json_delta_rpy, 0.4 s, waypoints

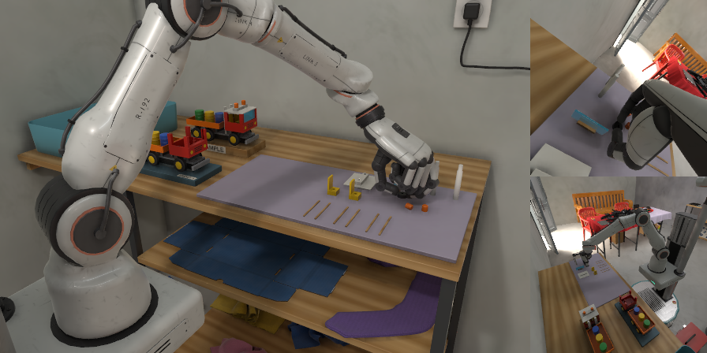R 637 -319 19, 0 1 -100, 4 -100 -1, 5, tips 25 48 154, 25 84 156, 9 63 92, -14 59 82, -31 58 74. Base. Camera -258 -545 465, 76 51 -40, 55 -84 -3

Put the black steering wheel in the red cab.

{"arm": {"position": {"x": 0.2, "y": 0.5, "z": 8.9}, "rotation": {"roll": -0.4, "pitch": 0.0, "yaw": 0.1}, "grip": 0.00, "thumb": {"thumb_x": -0.2, "thumb_y": 3.4, "thumb_z": -0.9}, "index": {"index_x": 0.1, "index_y": -3.2, "index_z": -1.2}, "middle": {"middle_x": 0.0, "middle_y": 0.1, "middle_z": 0.0}, "ring": {"ring_x": 0.1, "ring_y": 1.6, "ring_z": -0.6}, "little": {"little_x": 0.6, "little_y": 0.0, "little_z": -0.3}}, "base": {"forward": 0.0, "left": -0.2, "turn_left": 0.0}}
